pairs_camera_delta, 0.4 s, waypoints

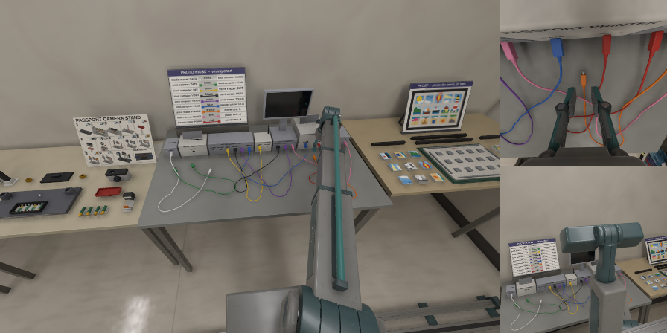R 379 -98 1091, 0 65 76, 100 -6 5, 26. Base. Camera 1659, 0 -68 -73

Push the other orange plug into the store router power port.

position x=+0 y=+40 z=+41 | base forward=+0 left=+0 turn_left=+0.0
